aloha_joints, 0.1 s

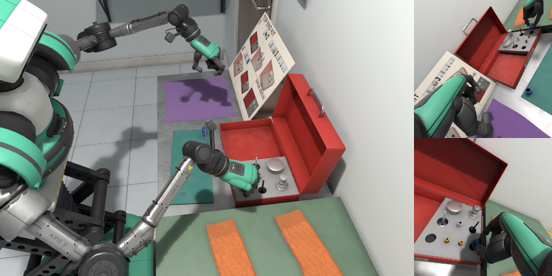R joints 47 27 -41 102 15 -82 60, 600 -120 90, 15 13 -98, 96 -27 11, 6, tips 15 32 124, 15 62 125, 7 43 67, -10 40 59, -21 40 54. L joints 58 65 -35 101 80 -73 -4, 546 299 196, 1 0 -100, -86 51 -1, 28, tips 16 -17 107, 16 -77 107, 6 -43 74, -10 -40 66, -21 -39 59. Torso joints 235. Base. Camera 448 -660 836, 6 71 -70, 99 -12 -3
[1.017, 1.132, -0.615, 1.769, 1.391, -1.274, -0.075, 0.29, 0.016, -0.017, 0.107, 0.016, -0.077, 0.107, 0.006, -0.043, 0.074, -0.010, -0.040, 0.066, -0.021, -0.039, 0.059, 0.818, 0.478, -0.709, 1.782, 0.255, -1.439, 1.047, 0.06, 0.015, 0.032, 0.124, 0.015, 0.062, 0.125, 0.007, 0.043, 0.067, -0.010, 0.040, 0.059, -0.021, 0.040, 0.054, 0.235, 0.000, 0.000, 0.000]

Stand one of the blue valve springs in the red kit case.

[1.018, 1.132, -0.616, 1.771, 1.390, -1.275, -0.073, 0.30, 0.016, -0.017, 0.106, 0.016, -0.077, 0.107, 0.006, -0.043, 0.074, -0.010, -0.041, 0.065, -0.021, -0.039, 0.059, 0.814, 0.481, -0.703, 1.784, 0.264, -1.432, 1.043, 0.00, 0.015, 0.039, 0.122, 0.016, 0.055, 0.123, 0.007, 0.043, 0.065, -0.010, 0.040, 0.058, -0.021, 0.040, 0.053, 0.235, 0.000, 0.000, 0.000]
